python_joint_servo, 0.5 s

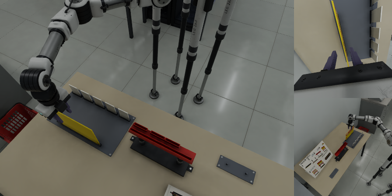R joints 20 94 -91 66 -86 90 -66, 867 140 185, 0 0 -100, -93 -36 0, 40. Torso joints 667. Base. Camera 833 645 869, -33 -43 -84, -76 64 -3
arm.servo_j([0.356, 1.633, -1.593, 1.149, -1.502, 1.572, -1.143])
arm.gripper.move(0.040)
torso.move(0.667)
base.move(0.000, 0.000, 0.000)

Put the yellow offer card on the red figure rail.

arm.servo_j([0.346, 1.577, -1.634, 1.135, -1.537, 1.520, -1.148])
